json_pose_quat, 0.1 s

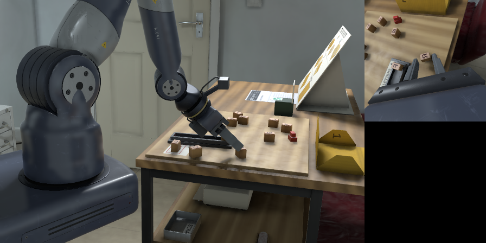R 480 -67 48, 62 -35 -70, -49 -87 0, 37. Base. Camera -337 -685 405, 69 67 -29, 70 -71 2
{"arm": {"position": [0.480, -0.067, 0.048], "rotation": [0.099, 0.892, -0.233, 0.375], "gripper": 0.037}, "base": [0.000, 0.000, 0.000]}

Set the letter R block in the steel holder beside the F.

{"arm": {"position": [0.491, -0.073, 0.039]}}
